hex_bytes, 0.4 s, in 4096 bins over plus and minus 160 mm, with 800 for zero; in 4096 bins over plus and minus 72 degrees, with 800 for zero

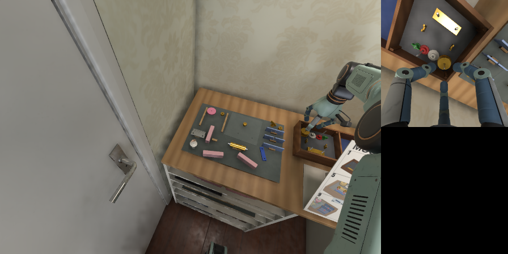R 522 607 439, 1 100 -3, -95 1 30, 42, tips 0 -28 147, 24 14 147, -28 15 147. Base. Camera 699, 0 82 57, 100 0 0

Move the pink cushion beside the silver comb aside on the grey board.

7FF8037907E67D67FFB648007F48008008008008107FD7F8800800800
